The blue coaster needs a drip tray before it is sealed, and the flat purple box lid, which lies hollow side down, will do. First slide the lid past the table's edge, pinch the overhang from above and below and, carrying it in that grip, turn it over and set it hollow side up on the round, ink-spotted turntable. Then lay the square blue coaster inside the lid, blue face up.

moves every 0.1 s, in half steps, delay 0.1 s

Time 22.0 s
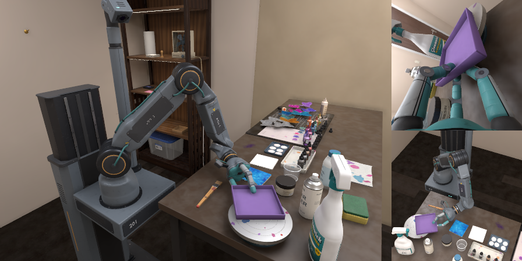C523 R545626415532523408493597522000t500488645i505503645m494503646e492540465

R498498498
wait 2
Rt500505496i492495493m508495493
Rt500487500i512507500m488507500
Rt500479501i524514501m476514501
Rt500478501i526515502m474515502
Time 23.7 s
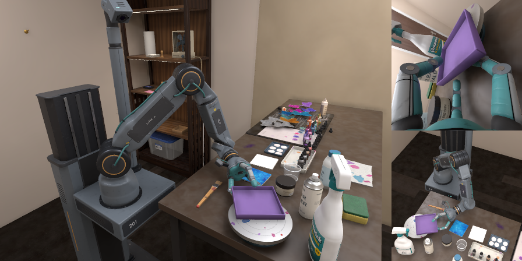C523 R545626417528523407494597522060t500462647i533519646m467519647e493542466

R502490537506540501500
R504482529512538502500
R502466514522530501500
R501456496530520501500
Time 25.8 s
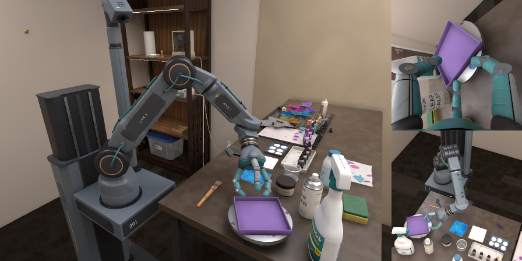C523 R545617407497556417502583555070t500457647i537521646m463521647e486533453

R503468547526518490500t500474500i524514500m476514500
R505478549532522487500
R506484552536522487500t500494499m494503499
R506490552536522487500
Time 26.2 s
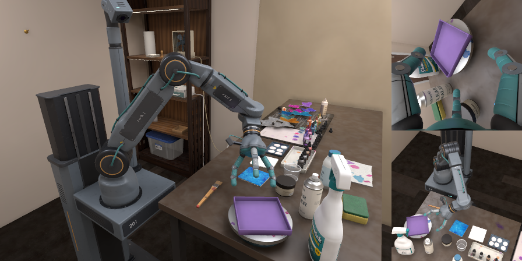C523 R545613416493568427514573567130t500427647i563537647m437537647e483530454

R508494552536524487500t500499500
R508496552537524485500
R508496552537524485500
R507496550537522485500
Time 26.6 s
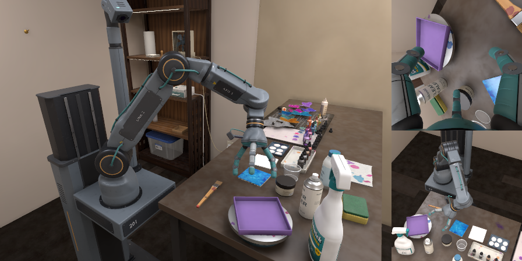C523 R547613426490583445529555578132t500426647i564537647m436537647e481529454

R507496550536522487500
R507498550536524487500
R507500550536524487500
R505508549537524485500
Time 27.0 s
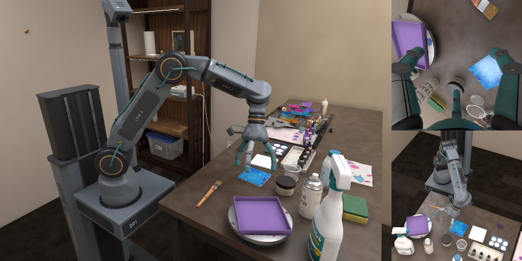C523 R549613436491593465545535582132t500426647i564537647m436537647e480528452

R505516545537522485500
R504528537537522485500
R502540527534522487500
R501554518530518488500
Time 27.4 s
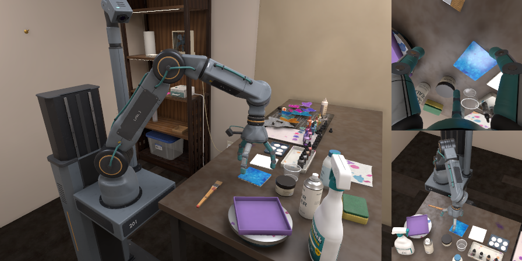C523 R550617444496599487558513580132t500426647i564537647m436537647e479527450

R498562510522514491500
R497560504513508494500
R498550500
R498532498
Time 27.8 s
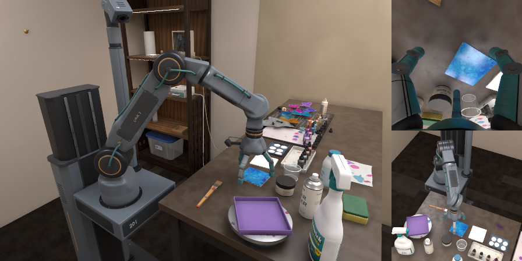C523 R550627447500600499565501576132t500426647i564537647m436537647e480528448

hold
R498502498500500500500
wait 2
R498498500
R498502500
R496506499
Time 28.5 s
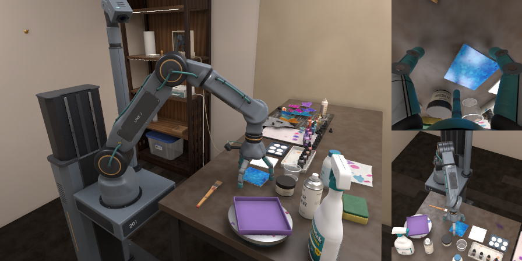C523 R550630447500600500565500576132t500426647i564537647m436537646e481529447

R496510499
R496510499
R498512500
R498512498
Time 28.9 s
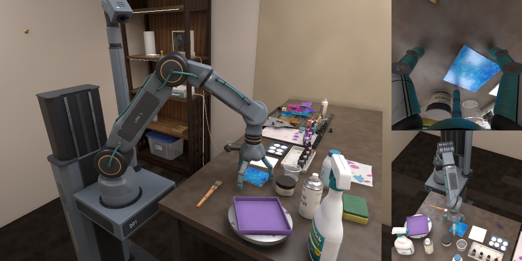C523 R550632447500600500565500576132t500426647i564537647m436537646e482529447

R498512498
R498510498
R498498500
Ri500499500
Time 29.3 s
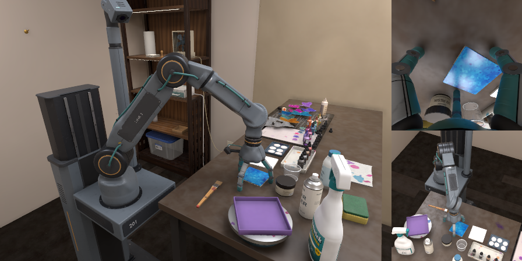C523 R550634447500600500565500576133t500426647i564538646m436537646e482530447

hold
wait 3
Rt500505500i495497500m505497500
hold
Ri495497500m505497500
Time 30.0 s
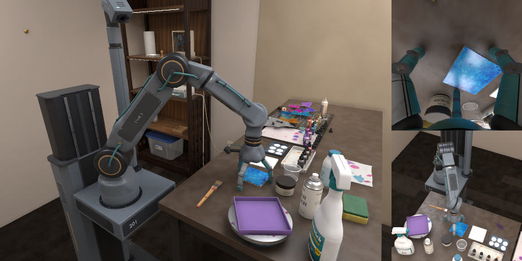C523 R550633447500600500565500576128t500428647i562536646m438536646e482530447

Rt500502500i495497500m505497500
Rt500502500i495497500m505497500
Rt500502500i495497500m505497500
Rt500503500i494497501m505497501
Rt500503500i494497501m506497501
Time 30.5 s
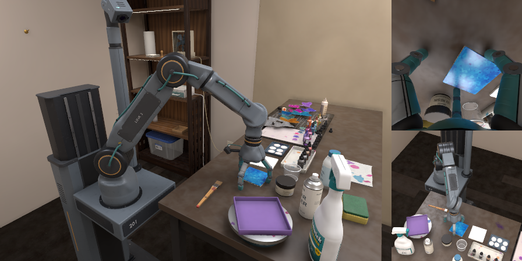C523 R550633447500600500565500576115t500433647i557533646m444532646e482530447

Rt500504500m501500501
Rt500504500i499500500m501500500
Rt500504500i499500500
Rt500503500m501500500
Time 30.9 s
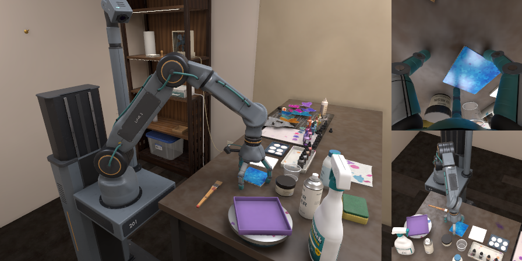C523 R550633447500600500565500576111t500437647i556532646m444532647e482530447

Rt500503500
hold
Rt500502500
Rt500504500i489494501m510494501
Rt500516499i474485499m525486499
Rt500526497i461478494m539478494
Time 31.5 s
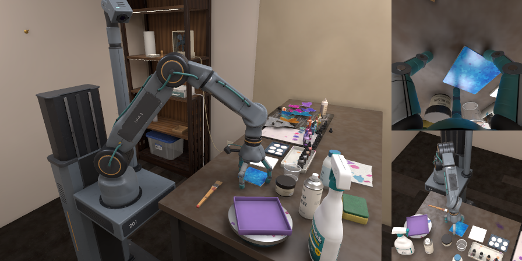C523 R550633447500600500565500576106t500443647i555531646m445531647e482530447

Rt500523497i460479493m540480493
R498500500t500509499i465486495m535487495
R498506500t500507499i462486491m538487491
Rt500510497i460487490m540488490
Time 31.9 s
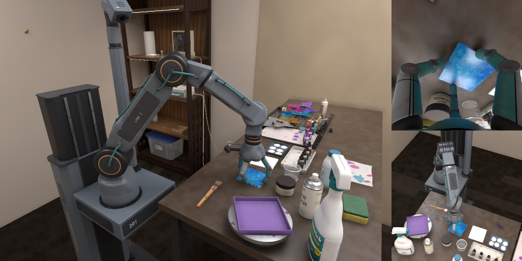C523 R550632447501600500565499576076t500467644i549518646m450518646e482530447

R500508500t500511496i459487489m541488489
Ri458487489m542488489
Rt500503499i457487488m543488488
Ri456488487m544488487
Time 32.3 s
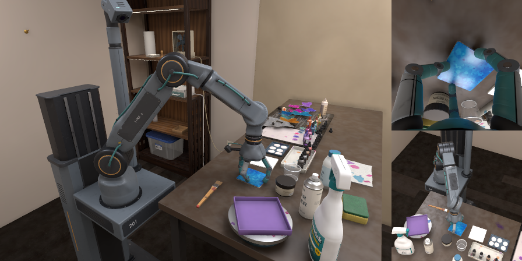C523 R551632448501600500565499576068t500478641i550515646m450515646e482530448

Rt500502500i455487487m545488487
Rt500502499i454487486m545488486
hold
hold
hold
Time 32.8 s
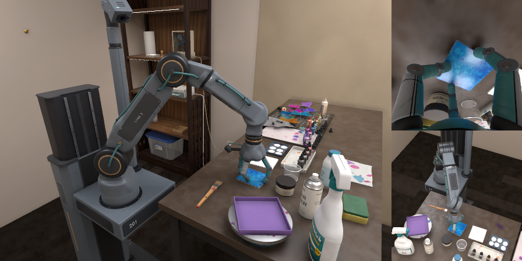C523 R551632448501600500565499576066t500480640i550514646m450513646e482530448

hold
R496496497
R496484497
R498464498
R498444498500500500500
R499428494
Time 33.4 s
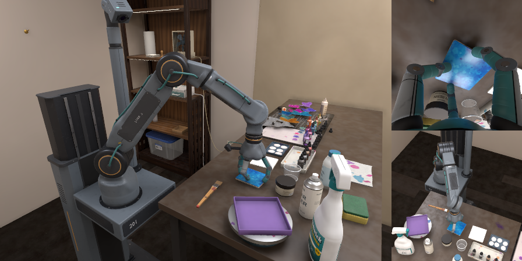C523 R550630447500600500565500576065t500480640i549510646m450511646e481529448

R496420485500498500500
R494420461500490500500
R492430434500480500500
R490452407500470500500
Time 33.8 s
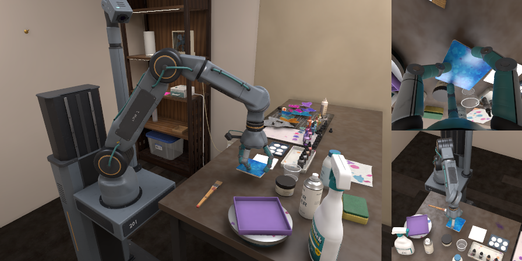C523 R550617445500600500563500577065t500480640i549509646m450511646e477526447

R488474393500462502500
R487490387500458502500
R487496385500456502500
R488498383498456500500
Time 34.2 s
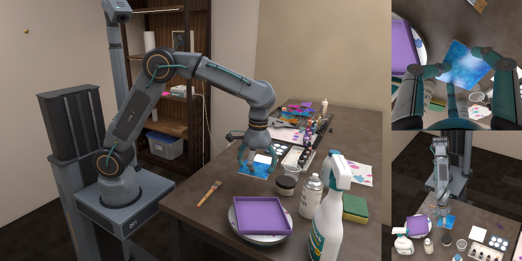C523 R548611428500600500546500589065t500480640i549509646m450511646e474525440

R486498382498456500500
R486498382498458500500
R485498384498460500500
R488498391500468500500
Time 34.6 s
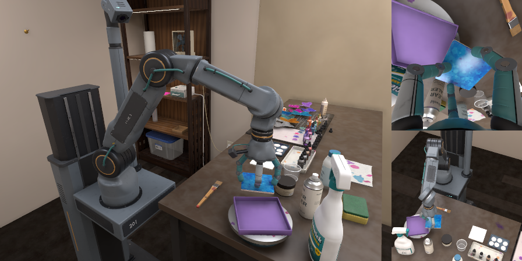C523 R546611407499600500521500598065t500480640i549509646m450511646e475527431

R489500399500476500500
R489504413
R491512430
R493520452
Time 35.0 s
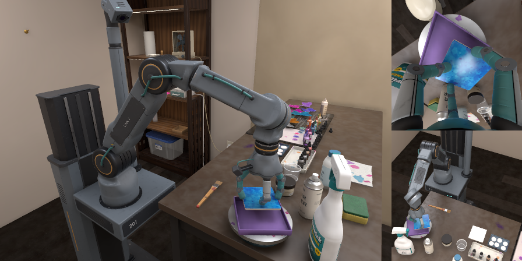C523 R544612389499600500504500600065t500480640i549509646m450511646e476530422

R496528473
R498520488
hold
hold
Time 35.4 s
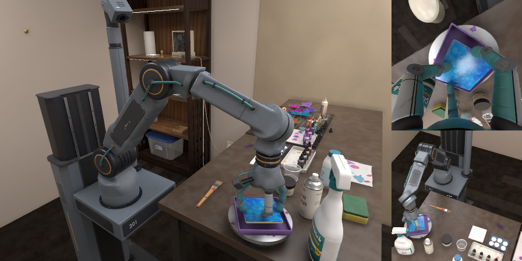C523 R544616382499600500504500600065t500480640i549509646m450511646e477532419

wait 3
R498498502
R497498504
hold
hold
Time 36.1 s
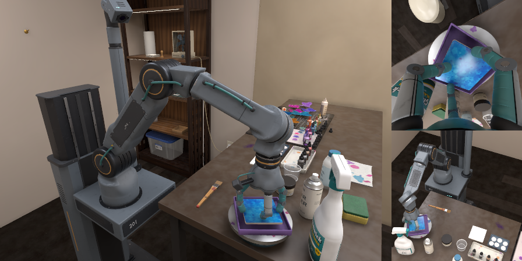C523 R544617383499600499504501600065t500480640i549509646m450511646e477532419

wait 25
R498498500
R500502500
R500508500
R500512502500502498500
R500512502
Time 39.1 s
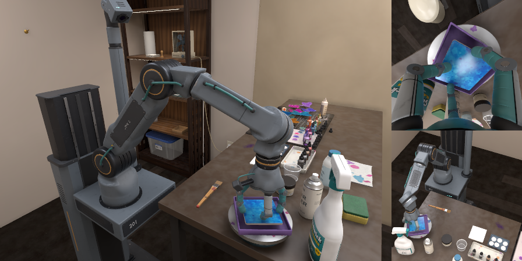C523 R544618383499600500504501600065t500480640i549509646m450511646e478532419

R500510502
R498510500
R498512500
R498512500
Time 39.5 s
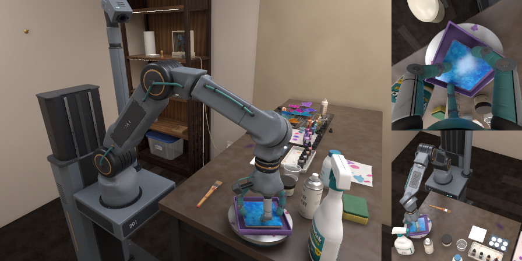C523 R544620383500600500505500600065t500480640i549509646m450511646e478532419

R498512500
R498498500t500500501
hold
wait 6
R498494498486500502500t500498500i458490487m543488487
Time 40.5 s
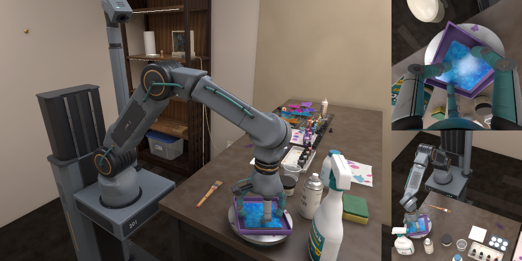C523 R544621383500600500505500600065t500480641i549509646m450511646e478532418

R499488494471500502500t500486504i470496494m531494494
R499484494461500502500t500469506i491509501m510506501
R497484491464500500500t500464505i504517501m497515501
R499488496476500500500i506518501m495516501
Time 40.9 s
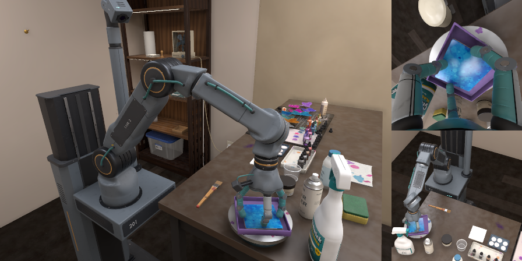C523 R544620382499599486505514599074t500466645i549509646m450511646e477531422

R498492498i507514500m494513500
R498486498i501510500m499509500
R498472500i498504500m502504500
R498454500
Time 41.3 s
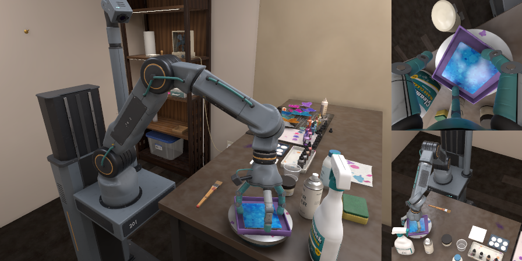C523 R544618381499597476505524597105t500441647i554529647m446529647e477529425

R496438501500500498500
R489422504502500490500
R476412510503498482500
R452412521507498471500
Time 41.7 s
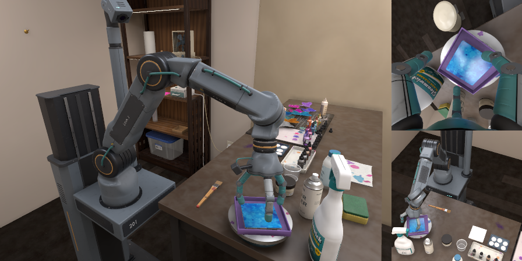C523 R544608381501597476505524597104t500441647i552530647m448530647e473527426

R432422532507496465500
R421438538507496465500
R421454540507496469500
R434468534505496479500
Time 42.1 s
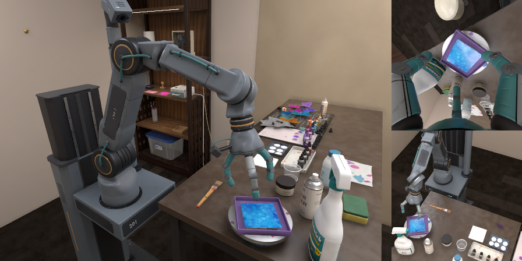C523 R534594386520596480507519598104t500440647i552530647m448530647e453516433

R447476526504498486500
R469486517
R485494508502500498500
hold
